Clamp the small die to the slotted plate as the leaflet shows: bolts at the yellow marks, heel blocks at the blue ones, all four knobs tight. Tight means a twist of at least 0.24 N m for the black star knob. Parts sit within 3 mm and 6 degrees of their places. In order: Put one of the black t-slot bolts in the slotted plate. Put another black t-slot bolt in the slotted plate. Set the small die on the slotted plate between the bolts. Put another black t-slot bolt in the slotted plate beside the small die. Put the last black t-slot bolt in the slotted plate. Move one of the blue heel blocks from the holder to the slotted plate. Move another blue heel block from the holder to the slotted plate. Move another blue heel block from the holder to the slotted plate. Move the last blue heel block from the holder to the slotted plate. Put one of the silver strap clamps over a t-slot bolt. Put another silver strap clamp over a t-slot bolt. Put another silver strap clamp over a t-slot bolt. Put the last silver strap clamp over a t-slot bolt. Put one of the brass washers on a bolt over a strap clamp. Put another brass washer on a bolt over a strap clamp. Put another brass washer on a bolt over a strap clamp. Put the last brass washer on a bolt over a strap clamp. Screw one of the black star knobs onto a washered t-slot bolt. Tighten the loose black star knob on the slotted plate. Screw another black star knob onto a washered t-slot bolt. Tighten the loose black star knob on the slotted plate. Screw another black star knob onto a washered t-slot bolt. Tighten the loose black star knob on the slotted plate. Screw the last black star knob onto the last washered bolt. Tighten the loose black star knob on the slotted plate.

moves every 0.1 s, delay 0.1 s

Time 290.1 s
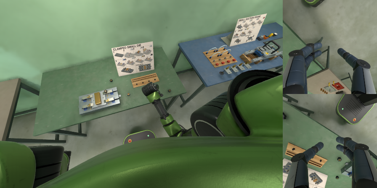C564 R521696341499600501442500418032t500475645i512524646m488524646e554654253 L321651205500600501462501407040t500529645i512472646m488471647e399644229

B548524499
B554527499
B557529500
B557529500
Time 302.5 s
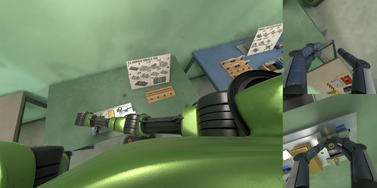C564 R419716285486599501401486501023t500480645i512520646m488519647e491633271 L323651204500600500462500407040t500529645i512472646m488471647e400644228

R500500496499570500500
R499500496499570500500
R499499497499569501500
R499500498499569501500
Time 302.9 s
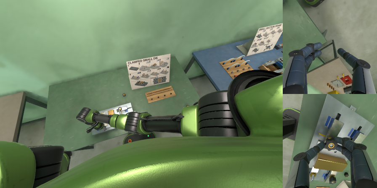C564 R419716284492599512435486575023t500480645i512520646m488519647e494635273 L323651204500600500462500407040t500529645i512472646m488471647e400644228

R498500498499569502500
R498500499499570502500
R499500500499570501500
R499500500500570501500
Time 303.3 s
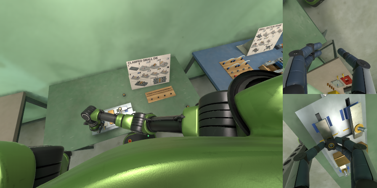C564 R418716284503599514513486598023t500480645i512520646m488519647e501640273 L323651204500600500462500407040t500529645i512472646m488471647e400644228

R499500501500569501500
R499500501501569501500
R500499502500567501500
R500499501501558502500
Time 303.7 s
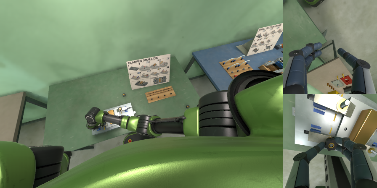C564 R417716284513599507582485555023t500480645i512520646m488519647e509644270 L323652204500600500462500407040t500529645i512472646m488471647e400644228

R500499501501546502500
R500500500501528501500
hold
R501499499501504500500
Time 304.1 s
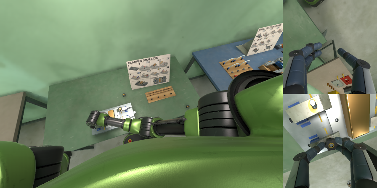C564 R417716285513599499599487499023t500480645i512520646m488520647e512646268 L323651204500600500462500407040t500529645i512472646m488471647e400644228

hold
hold
hold
hold
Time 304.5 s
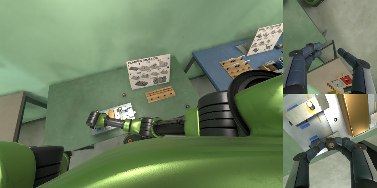C564 R417716284514599500599486495023t500480645i512520646m488519647e512646268 L323651204500600500462500407040t500529645i512472646m488471647e400644228

hold
hold
R502499499
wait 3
R502499498499499500500t500504499i500497500m500496499
R502499497499498500500t500501500i500499500m500499500
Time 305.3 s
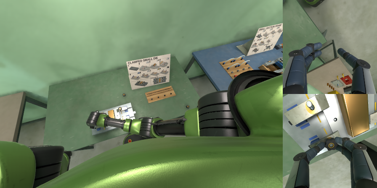C564 R417716284514599500599486495023t500480645i512520646m488519647e512646268 L323651204500600500462500407040t500529645i512472646m488471647e400644228

R502499497500497500500t500498500i500502500m500502500
R502499497500495500500t500497500i500503500m500503500
R502500498500485500500t500496500i500504500m500504500
R502500498500472500500t500495500i500506500m500506500
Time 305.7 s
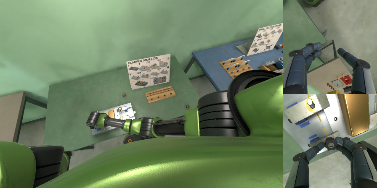C564 R417716284514599500599486499027t500477645i512522646m488521647e512646268 L323651204500600500462500407040t500529645i512472646m488471647e400644228

R503499498500455500500i500504500
R503499498500443500500t500497500
R503499499499435501500
R503499499499432501500
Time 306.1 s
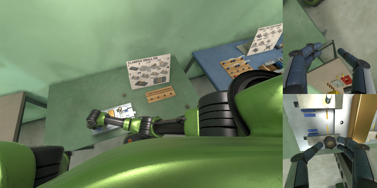C564 R418716283513599506589485543036t500473645i512527647m488526647e511646269 L323651204500600500462500407040t500529645i512472646m488471647e400644228

R503499499499431501500
R503499500499431500500
R503499501500432500500
R503499501500432500500
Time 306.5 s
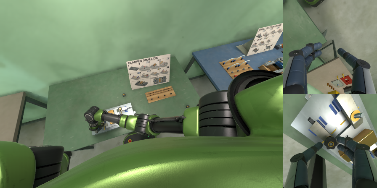C564 R419716283504599513527486595037t500472645i512527647m488527647e505642272 L323651204500600500462500407040t500529645i512472646m488471647e400644228

R503499501500432500500
R502499501500431499500
R502498501500432499500
R502498501500432499500
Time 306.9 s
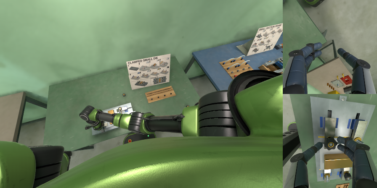C564 R419716284492599512448486584037t500472645i512527647m488527647e496637273 L323651204500600500462500407040t500529645i512472646m488471647e400644228

R502499501500432499500
R501499501500431499500
R500499501500431500500
R499499501500431500500
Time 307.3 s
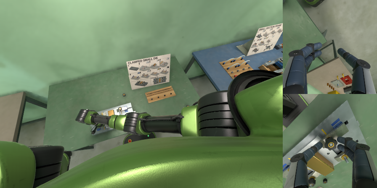C564 R419716285486599502402486517037t500472645i512527647m488527647e492633272 L323652204500600500462500407040t500529645i512472646m488471647e401644228

R500499501501432500500
R499499500501432500500
R500499500501432500500
R499499499501431500500
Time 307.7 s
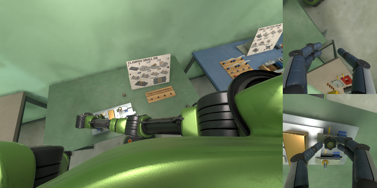C564 R418716285489599491422486439037t500472645i512527647m488527647e494635268 L323651204500600500462500407040t500529645i512472646m488471647e401644228

R499499498501431501500
R499499498500431501500
R500500498500432501500
R500500498500434501500
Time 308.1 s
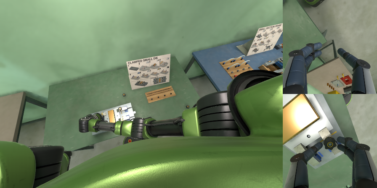C564 R418716285500599486494486401037t500472645i512527647m488527647e501641266 L323651204500600500462500407040t500529645i512472646m488471647e400644228

R500500498501442501500
R500499498501454501500t500504500i500496500m500495500
R501499499500473501500t500505500i500495500m500494500
Ri500495500
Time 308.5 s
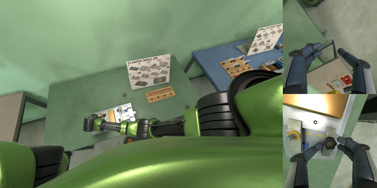C564 R417716284509599489561486422037t500473645i512526647m488527647e508645266 L323651204500600500462500407040t500529645i512472646m488471647e400644228

Rt500505500i500495500m500494500
R501499499500501501500t500505500i500495500m500494500
R501499499500502500500t500505500i500495500m500494500
R501499499500502500500t500499500i500500499m500494500
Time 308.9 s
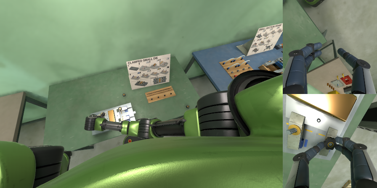C564 R417716284510599490569486429024t500479645i512521647m488519647e509645266 L323651204500600500462500407040t500529645i512472646m488471647e400644228

R501499499500502500500t500499500m500494500
R502499499500504500500t500504499i500496499m500497499
R502499500500514500500t500509498i500494499m500497498
R502500501500527500500t500508498i500495499m500498498
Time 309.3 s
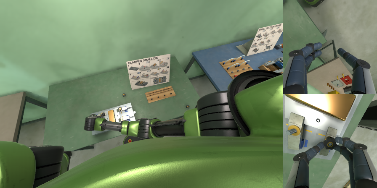C564 R417716284509599490567486427023t500478646i512521646m488516648e509645266 L323651204500600500462500407040t500529645i512472646m488471647e400644228

R502500501500544500500i500495499m500497498
R503499501500558500500i500494499m500496499
R504499501501566500500
R504499501501568499500t500507497i500493498m500495498
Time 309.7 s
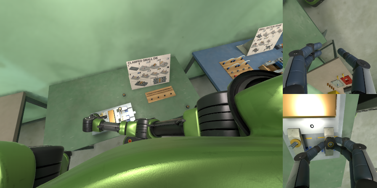C564 R418716285504599486527485405021t500480645i512520647m488516647e505643266 L323651204500600500462500407040t500529645i512472646m488471647e400644228

R504500500501568499500t500508497m500494498
R504500500500568499500t500509497i500492498
R504499500500569499500
R504499499500569499500i500492497
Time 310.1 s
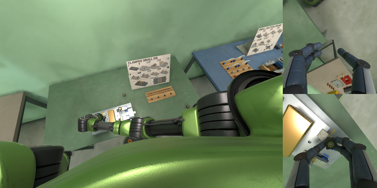C564 R418716285492599488448486416020t500480645i512520647m488516647e497638267 L323652204500600500462500407040t500529645i512472646m488471647e401644228

R503499498500569499500
R503499498500568499500
R503499498500568499500
R503499498500568500500
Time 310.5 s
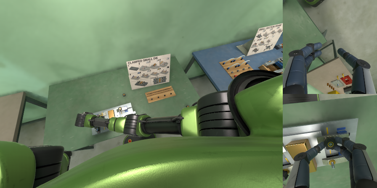C564 R419716285486599497402486484020t500480645i512520646m488516647e491633270 L323652204500600500462500407040t500529645i512472646m488471647e401644228

R503499497500568500500
R502499497500569500500
R501499497499569500500
R501499497499569500500
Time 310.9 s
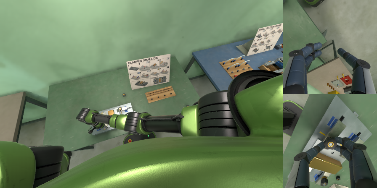C564 R419716284489599509422486561020t500480645i512520646m488516647e493634273 L323651204500600500462500407040t500529645i512472646m488471647e401644228

R501499497499568500500
R500499497500568500500
R500499498500569500500
R499499498500569501500
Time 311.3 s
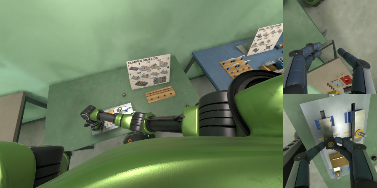C564 R419716284500599514493486599020t500480645i512520646m488516647e500639273 L323651204500600500462500407040t500529645i512472646m488471647e400644228

R499499499500569501500
R499499499500568501500
R499499500500568501500
R499499500501567501500
